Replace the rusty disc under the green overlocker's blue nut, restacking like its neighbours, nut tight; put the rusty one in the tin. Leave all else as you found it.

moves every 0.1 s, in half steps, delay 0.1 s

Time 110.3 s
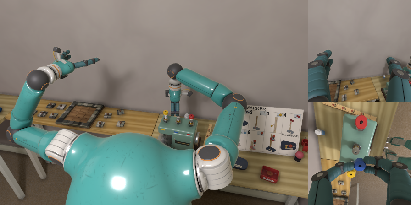C536 R523685485500600500503500400017t500482629i512516631m488515630e577641434 L420604481540506591592502460126t500575645i512426647m488426647e356664429

R514512507500474500500i500493496m500494497
Rt500507497
hold
R500500500
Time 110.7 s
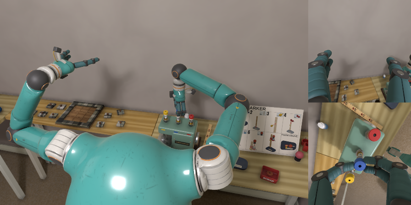C536 R526687487499600500519500402017t500482629i512516631m488515631e577641434 L420605481540506591592502460126t500575645i512426647m488426647e356664429

hold
R500506498
R498512498
R498512498
R500508500
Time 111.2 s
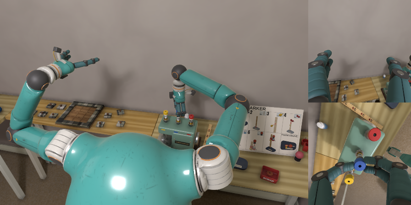C536 R526689486499600500519500402017t500482629i512516631m488515631e578642434 L420604481540506591592502460126t500575645i512426647m488426647e356664429

R500508500
R500510500
R500510500
R500510500
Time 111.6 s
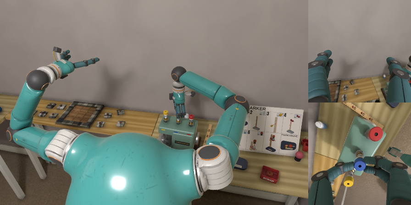C536 R526691486500600500519500402017t500482629i512516631m488515631e578643434 L420604481540506591592502460126t500575645i512426647m488426647e356664429

hold
hold
hold
R500502502500542500500t500509495i500491495m500493496
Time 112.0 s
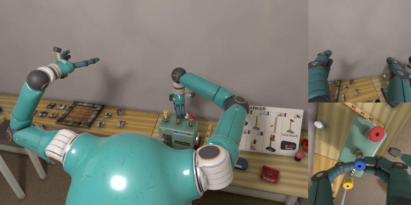C536 R526692486500600500519500402017t500481629i512516630m488515631e578643434 L420604481540506591592502460126t500575645i512426647m488426647e356664429

R502502502502586500500t500510495
R502502502502604500500m500492496
R502500502500606500500e502500500
R502500502500606498500
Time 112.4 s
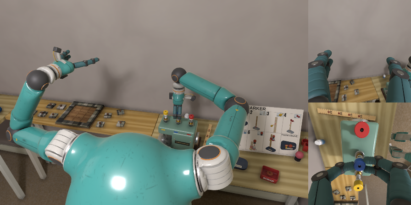C536 R526692486499600500461500408017t500482629i512516630m488515630e578644434 L420604481540506591592502460126t500575645i512426647m488426647e356664429

R502500500502606498500
R504500499502606500500
R504502499502604500500e504500499
R502502500500604498500
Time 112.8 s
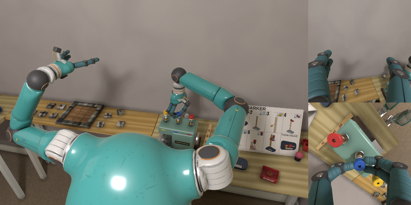C536 R526692487499600500407499462017t500482629i512516630m488515630e578644434 L420605481540506591592502460126t500575645i512426647m488426647e356664429

R502502498500606498500
R502502498502606500500
R502502498502604500500
R502502498500606498500e500500500
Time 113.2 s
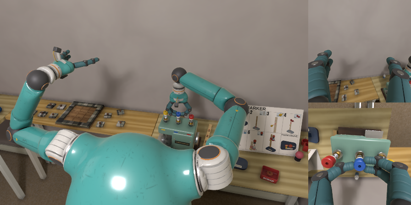C536 R526692487499600501412499547017t500482629i512516630m488515630e578646433 L420604481540506591592502460126t500575645i512426647m488426647e356664429

R502502498500606498500
R500502498500606498500
R499502496500604500500
R499502496500604500500
